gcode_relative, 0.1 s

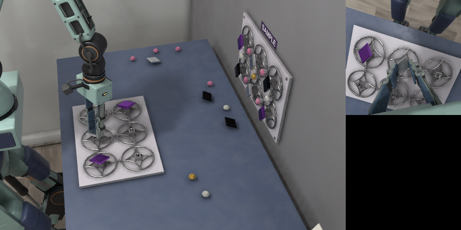R 308 -14 61, -11 -7 -99, -54 84 0, 31. Base. Camera 339 -1037 1010, 15 73 -67, 98 -22 -1

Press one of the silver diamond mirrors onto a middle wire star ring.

G91 G1 X-0.1 Y0.0 Z-4.9 A0.0 B0.0 C0.0 S21.5
